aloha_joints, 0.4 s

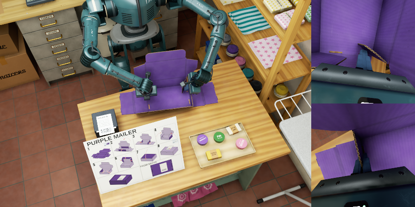R joints 90 16 -116 76 116 -73 -117, 439 -60 897, -34 7 -94, 19 98 1, 3. L joints 91 31 -117 73 126 -74 -69, 469 162 912, -37 -25 -90, -92 20 33, 0. Torso joints 452. Base. Camera 1464 -265 2442, -52 13 -84, 29 96 -3
[1.587, 0.541, -2.048, 1.275, 2.195, -1.296, -1.198, 0.00, 1.563, 0.283, -2.016, 1.335, 2.025, -1.273, -2.048, 0.02, 0.452, 0.000, 0.000, 0.000]

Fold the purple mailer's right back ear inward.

[1.629, 0.475, -2.099, 1.398, 2.153, -1.262, -1.021, 0.00, 1.546, 0.279, -2.028, 1.329, 2.008, -1.251, -2.050, 0.00, 0.453, 0.000, 0.000, 0.000]
